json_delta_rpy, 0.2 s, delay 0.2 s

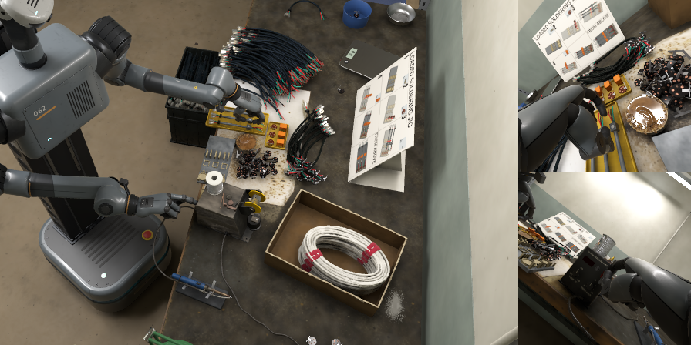R 416 95 816, 50 41 -76, 59 49 65, 0, tips 35 77 94, 30 112 120, 6 40 64, -13 37 60. L 332 527 792, 0 -1 -100, -75 -66 1, 9, tips 17 -28 107, 26 -64 109, 6 -44 75, -13 -40 67. Base. Camera 1079 -409 2322, -32 44 -84, 76 64 4

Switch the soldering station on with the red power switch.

{"right": {"position": {"x": 4.6, "y": 1.7, "z": 0.2}}}
